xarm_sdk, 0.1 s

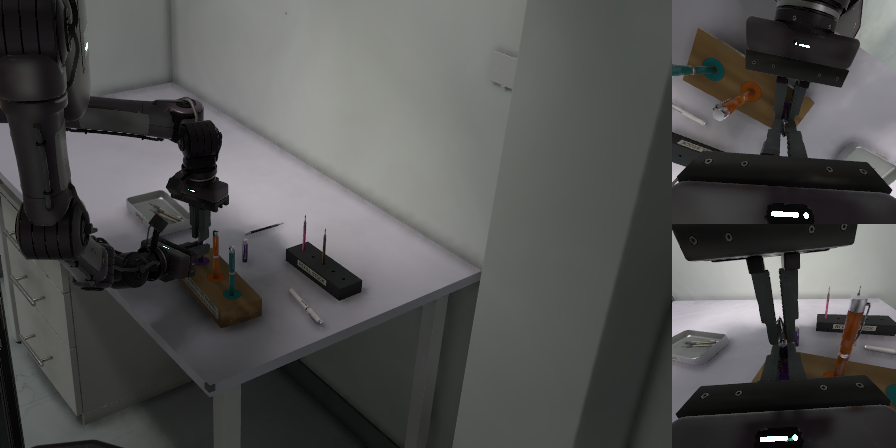R 323 163 75, 72 66 -20, 68 -74 0, 9. L 323 163 110, 0 0 -100, -74 67 0, 9. Base. Camera 204 -1387 998, 22 85 -48, 97 -22 6
right.set_servo_cartesian([323.2, 162.8, 74.7, -179.8, -78.3, 42.3])
right.set_gripper_position(73)
left.set_servo_cartesian([323.2, 162.9, 110.4, -179.9, -0.1, -132.1])
left.set_gripper_position(66)
base.move(0.0, 0.0, 0.0)

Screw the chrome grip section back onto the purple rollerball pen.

right.set_servo_cartesian([323.6, 163.0, 74.9, -180.3, -78.2, 42.8])
right.set_gripper_position(0)
left.set_servo_cartesian([323.2, 162.5, 109.8, -179.9, -0.1, -160.1])
left.set_gripper_position(0)
base.move(-0.1, -0.2, 0.0)
